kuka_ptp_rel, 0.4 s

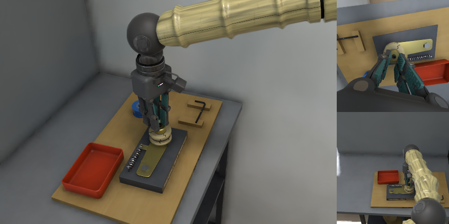R joints 118 -1 62 75 -54 -73 33, 776 223 111, 0 0 -100, -50 87 0, 19. Torso joints 482. Camera 142 322 660, 75 -16 -64, -24 -97 -5

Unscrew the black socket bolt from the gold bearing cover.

PTP_REL {A1 4.81, A2 -1.93, A3 -7.60, A4 0.98, A5 8.50, A6 4.54, A7 44.10}
